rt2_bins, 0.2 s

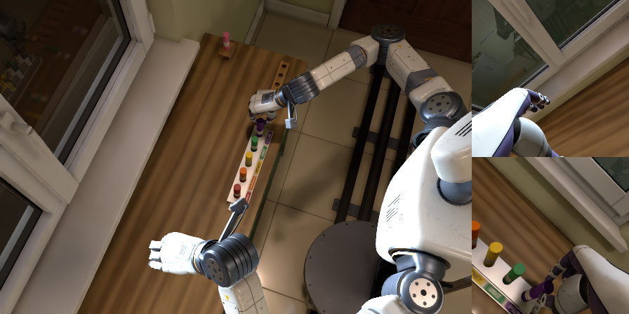R 528 -206 869, 1 0 -100, 99 17 1, 8, tips 15 29 124, 16 59 126, 7 45 63, -10 43 56, -22 42 51. L 539 307 1171, 0 0 -100, -100 0 0, 96, tips 15 12 123, 21 -106 124, 4 -106 125, -13 -107 122, -28 -104 102. Base. Camera 380 467 2144, 13 -38 -92, -94 -33 1

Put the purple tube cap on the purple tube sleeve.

0 128 128 122 128 128 128 255 128 128 128 128 128 128 128 128 128 128 128 128 128 128 128 128 128 128 128 128 128 0 128 128 128 128 128 128 128 128 128 128 128 128 128 128 128 128 128 128
